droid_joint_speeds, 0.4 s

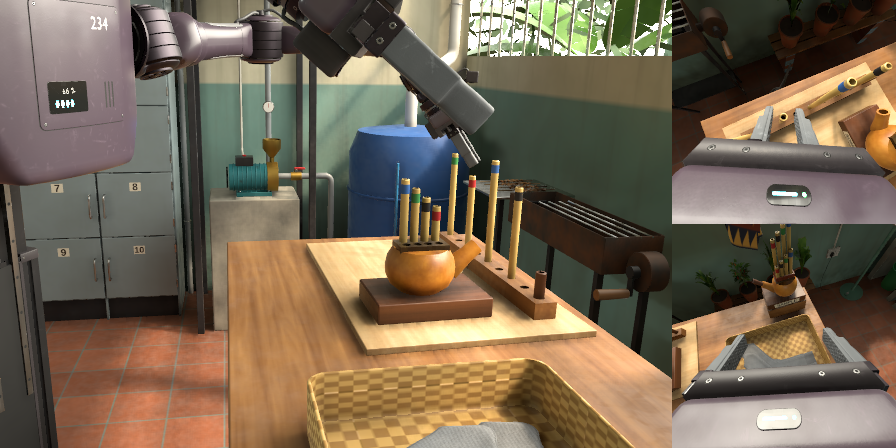R joints -32 136 33 99 -30 6 132, 670 -243 401, 74 20 -65, 26 -96 1, 110. L joints 109 80 -111 67 -55 10 -99, 572 627 231, 57 1 -82, 3 -100 0, 31. Torso joints 751. Base. Camera 740 -691 431, -32 91 -26, 94 34 1

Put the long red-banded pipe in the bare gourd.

[0.00, 0.00, 0.00, 0.00, 0.00, 0.00, 0.00, 0.00, -0.22, -0.04, -0.04, -0.03, 0.27, 0.05, 0.08, 0.72, 0.000, 0.000, 0.000, 0.000]
